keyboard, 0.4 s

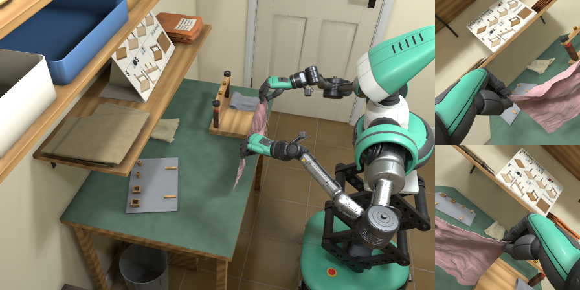R 194 1021 1392, -51 86 1, -86 -51 4, 0, tips 13 44 124, 21 52 126, 4 48 126, -13 47 121, -28 49 110. L 114 1024 1082, -42 86 28, 70 50 -50, 0, tips 12 -44 124, 20 -51 126, 3 -49 125, -12 -47 122, -27 -49 109. Base. Camera 1286, 0 67 74, 100 0 0

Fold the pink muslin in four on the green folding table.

B -1 9 0.0
